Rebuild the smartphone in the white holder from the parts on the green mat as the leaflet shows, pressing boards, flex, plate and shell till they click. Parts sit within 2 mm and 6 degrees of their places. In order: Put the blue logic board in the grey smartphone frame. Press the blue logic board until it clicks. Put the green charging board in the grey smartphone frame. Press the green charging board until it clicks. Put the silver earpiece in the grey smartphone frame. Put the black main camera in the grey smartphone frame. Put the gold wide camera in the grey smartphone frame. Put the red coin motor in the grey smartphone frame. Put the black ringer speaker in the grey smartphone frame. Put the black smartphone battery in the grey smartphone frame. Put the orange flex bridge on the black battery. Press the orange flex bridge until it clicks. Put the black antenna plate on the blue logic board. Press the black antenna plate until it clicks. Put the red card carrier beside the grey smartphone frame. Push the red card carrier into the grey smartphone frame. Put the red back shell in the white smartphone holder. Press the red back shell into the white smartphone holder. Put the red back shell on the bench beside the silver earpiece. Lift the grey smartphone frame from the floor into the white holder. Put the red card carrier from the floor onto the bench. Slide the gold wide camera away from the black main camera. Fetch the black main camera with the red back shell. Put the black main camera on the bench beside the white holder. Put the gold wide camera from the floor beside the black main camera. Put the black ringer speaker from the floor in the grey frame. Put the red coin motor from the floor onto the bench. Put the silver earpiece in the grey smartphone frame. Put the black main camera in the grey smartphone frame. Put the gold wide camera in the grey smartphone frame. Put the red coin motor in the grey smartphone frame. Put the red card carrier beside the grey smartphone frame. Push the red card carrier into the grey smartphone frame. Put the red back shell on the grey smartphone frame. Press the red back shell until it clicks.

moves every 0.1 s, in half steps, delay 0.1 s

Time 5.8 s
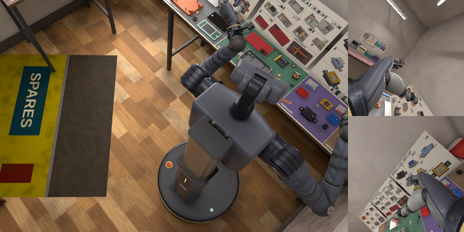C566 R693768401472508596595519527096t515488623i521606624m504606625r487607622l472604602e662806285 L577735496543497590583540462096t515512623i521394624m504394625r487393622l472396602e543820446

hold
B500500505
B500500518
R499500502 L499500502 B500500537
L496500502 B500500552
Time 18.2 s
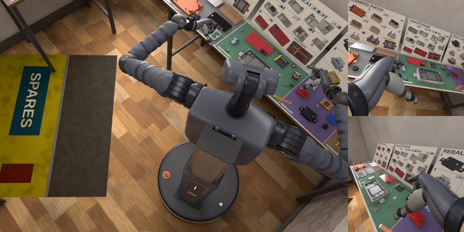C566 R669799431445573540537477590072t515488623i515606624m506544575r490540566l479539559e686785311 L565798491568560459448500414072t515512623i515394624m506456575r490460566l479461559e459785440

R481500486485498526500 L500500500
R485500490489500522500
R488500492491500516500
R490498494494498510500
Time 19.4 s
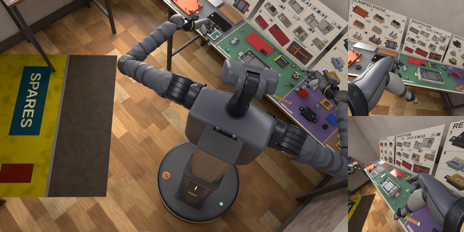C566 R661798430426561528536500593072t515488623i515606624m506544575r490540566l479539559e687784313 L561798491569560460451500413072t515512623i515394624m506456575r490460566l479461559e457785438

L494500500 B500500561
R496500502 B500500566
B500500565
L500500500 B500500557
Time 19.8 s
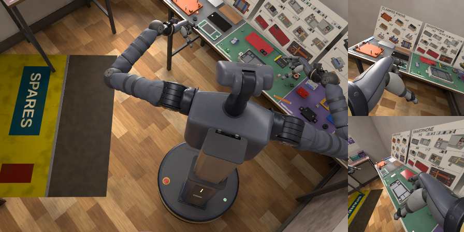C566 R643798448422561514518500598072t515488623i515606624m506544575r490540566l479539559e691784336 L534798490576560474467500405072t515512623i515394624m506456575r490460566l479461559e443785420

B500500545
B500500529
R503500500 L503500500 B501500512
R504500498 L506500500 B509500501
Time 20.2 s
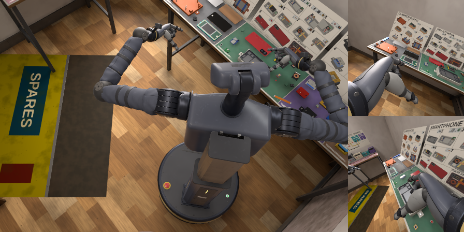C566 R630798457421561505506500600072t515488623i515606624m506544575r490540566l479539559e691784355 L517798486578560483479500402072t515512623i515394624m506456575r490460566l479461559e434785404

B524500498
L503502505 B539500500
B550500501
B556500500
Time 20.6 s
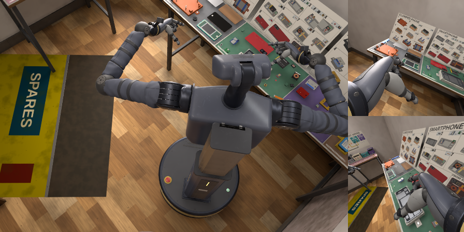C566 R633798468421561505507500600072t515488623i515606624m506544575r490540566l479539559e693784364 L520798498578560483479500402072t515512623i515394624m506456575r490460566l479461559e436785412

B557500500
B553500501
B544500501
R500498497 B532500500
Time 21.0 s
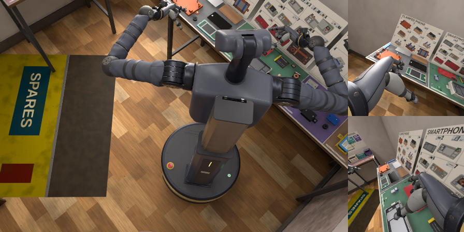C566 R637799492421561505506500600072t515488623i515606624m506544575r490540566l479539559e697784387 L524799521578560483479499402072t515512623i515394624m506456575r490460566l479461559e440785436

B517500500
B504500495
B499500484
B499500468
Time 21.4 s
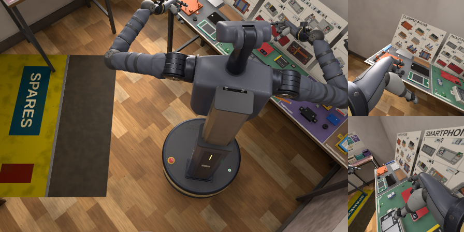C566 R639798497421561505507500600072t515488623i515606624m506544575r490540566l479539559e698784395 L526799528578560482478499402072t515512623i515394624m506456575r490460566l479461559e441785445

L503500503 B500500454
R506504502 L506502505500502500500 B500500442
R504500498 B500500433
B500500428
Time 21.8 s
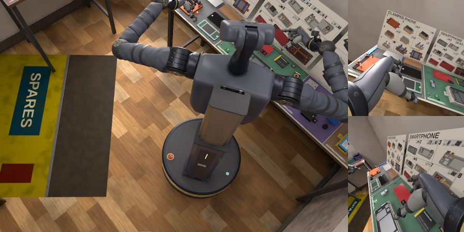C566 R654799485423561517521500598072t515488623i515606624m506544575r490540566l479539559e698784378 L547799532575560470463500407072t515512623i515394624m506456575r490460566l479461559e450785459

R500498497 B500500427
B500500428
B500500432
B500500440
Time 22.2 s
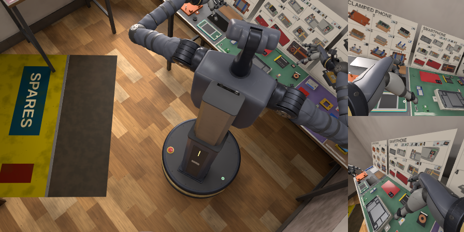C566 R673798463428561533542500591072t515488623i515606624m506544575r490540566l479539559e693784349 L579798532566560455444500417072t515512623i515394624m506456575r490460566l479461559e468786482

B500500452
B500500465
R497500503 B500500480
L496500502
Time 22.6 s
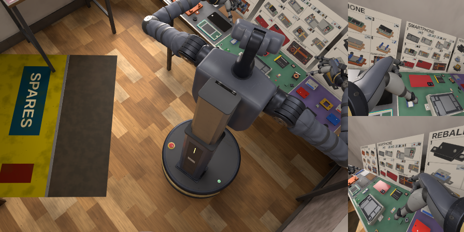C566 R682798448433561543554500584072t515488623i515606624m506544575r490540566l479539559e686784330 L598798528560560447434500425072t515512623i515394624m506456575r490460566l479461559e483786496

R497500503 L496500502500498500500
hold
hold
hold
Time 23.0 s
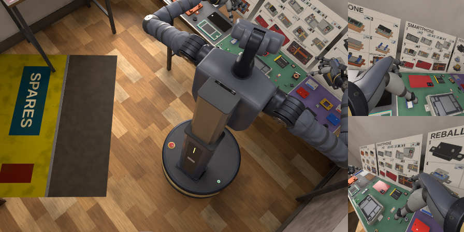C566 R682798448433561543554500584072t515488623i515606624m506544575r490540566l479539559e685784329 L598798528560560447434500425072t515512623i515394624m506456575r490460566l479461559e484785496

Rt500506502i500494502 L503498497503508503500t500494502i500506502
Rt500512501i500489501 L502500494506516505500t500488502i500511502
Rt500511501i500488501 L504506493509526508500t500489501i500512501
Rt500510499i500489496 L506516490511532509500t500490499i500511497
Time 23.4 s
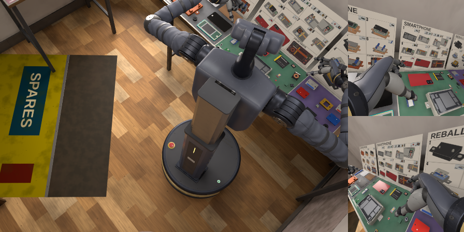C566 R682798448433561543554500584058t515497625i515596626m506544575r490540566l479539559e685784329 L598799527554563444428500430059t515504625i515404626m506456575r490460566l479461559e486786497

Rt500509494i500488488 L506520487512538511500t500492495i500510491
Rt500511488i501487483 L506522487515540510500t500490489i501513482
Rt501511484i501490487 L506520487516538509500t501488483i501511485
Rt501510488i500497494 L506522487516538509500t501490487i501510492
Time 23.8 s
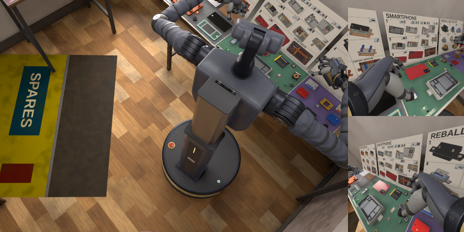C566 R682798448433561543554500584036t516510616i516579611m506544575r490540566l479539559e685784329 L598803525533572439412500453037t516490617i516421612m506456575r490460566l479461559e495789501

Rt500506493i500498498 L506522487517540507500t501488492i501510498
Rt499499500i500498499 L506522487517540505500t500490498i500505500
Rt500501499i500499500 L506522487517538505500t500492499i500505500
L506522487519538503500t499502500i500501500
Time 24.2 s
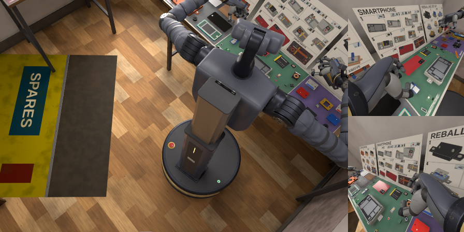C566 R682798448433561543554500584028t516516608i516575607m506544575r490540566l479539559e685784329 L599808522512581442402500480018t517477607i517430608m506456575r490460566l479461559e504790505

L505522486518538500500t500501499i501504499m500500498r500499498l500500499
L505522486518538500500t500499500i500502500m500501500r500499500l500500501
L505524486518538500500t501496500
L505524486518540497500t501496500m500500501r500500501
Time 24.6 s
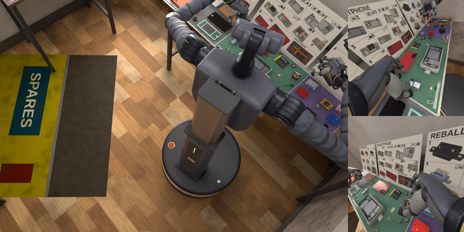C566 R682798448433561543554500584026t516518606i516576608m506544575r490540566l479539559e685784329 L599814519496588453400500509015t516476606i517434607m506457574r490459566l479461559e512791507

L503522484517540496500t501498499i501504499m500500499r500500499l500500499
L503522484517538496500t500498500i500501500m500499500r500501500l500501500
L503524484517538493500t500498499i500502499r500500499l500500499
L502524486517538493500t500500501i500498500r500500501l501500500
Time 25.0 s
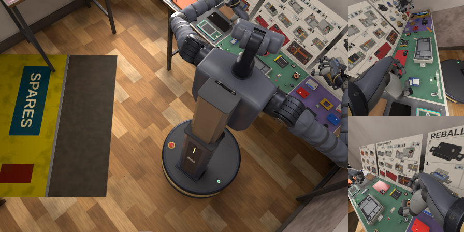C566 R682798448433561543554500584026t516518606i516576608m506544575r490540566l479539559e685784329 L600819517487594467407500537011t517472606i518435607m506457574r490460566l479461560e517792508

L502524486515538492500
L502524486515538489500
L501522487515538489500
L501522487512536489500
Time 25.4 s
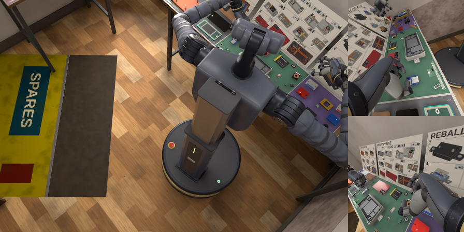C566 R682798448433561543554500584026t516518606i516576608m506544575r490540566l479539559e685784329 L600824514486597482422500562012t517472607i518434607m506456574r490460567l479461559e521794507

L499520492509528492500r500500499
L498516496505518494500
L500508497503510497500
hold
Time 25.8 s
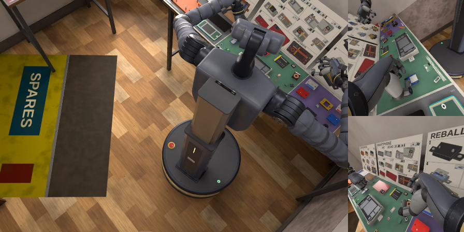C566 R682798448433561543554500584026t516518606i516576608m506544575r490540566l479539559e685784329 L600828513489599491434500576013t517473607i518434607m506456574r490460566l479461559e522795507

hold
Lt500500499
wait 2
L497520500500498500500
L497538500
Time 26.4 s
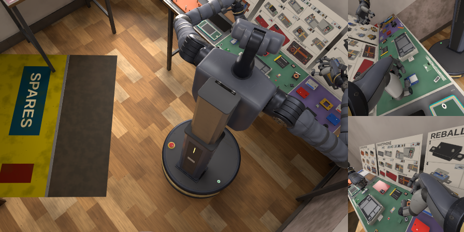C566 R682798448433561543554500584026t516518606i516576608m506544575r490540566l479539559e685784329 L600828513489599491435500576012t517472606i518434607m506456574r490460566l479461559e523795507

L497542500500498500500
L497532500
L498518499
hold
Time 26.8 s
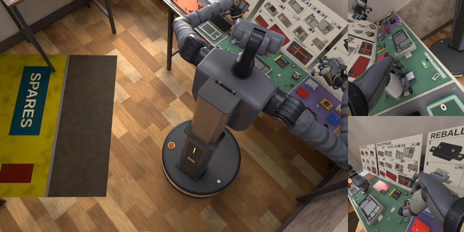C566 R682798448433561543554500584026t516518606i516576608m506544575r490540566l479539559e685784329 L600836513489599491434500575012t517472606i518434607m506456574r490460566l479461559e522797505

L500502500t500500501
L500502500
Lt500496501i500504501
Lt500495501
L500502500i500505500
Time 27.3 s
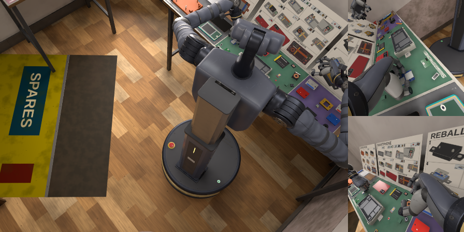C566 R682798448433561543554500584026t516518606i516576608m506544575r490540566l479539559e685784329 L600836513490599491434500575010t517471606i518435608m506456574r490460566l479461559e521798505

Lt500498500
Lt500500499i500501499m500500499
Lt500499498i500503498m500500497r500500497l500500498
hold
Lt500497499i500503499m500500497r500500497l500500497
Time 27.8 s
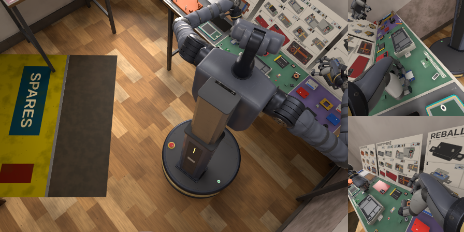C566 R682798448433561543554500584026t516518606i516576608m506544575r490540566l479539559e685784329 L600837513489599491434500575008t518470606i518438607m506456573r490460565l479461559e522798505

Lm500500497r500500497
Lm500500497r500500497l500500498
Lm500500497r500500497l500499498
hold
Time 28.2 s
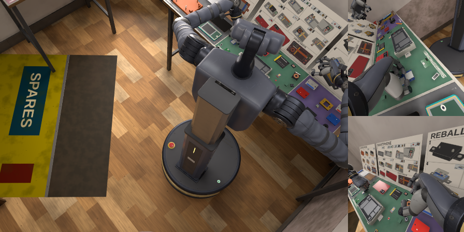C566 R682798448433561543554500584026t516518606i516576608m506544575r490540566l479539559e685784329 L600837513489599491434500575007t518469606i518437607m506456569r490460561l479461556e522798505

Li501504499m500500497r500499498l500499498
hold
hold
L500490500r499499499
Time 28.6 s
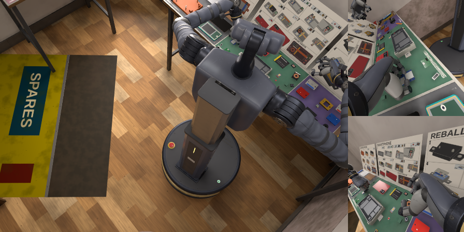C566 R682798448433561543554500584026t516518606i516576608m506544575r490540566l479539559e685784329 L600837513490599491434500575007t518469606i518437608m506456565r490459559l478459553e522798505

L498476499
L501456496
L505444486e499480513
L519450458
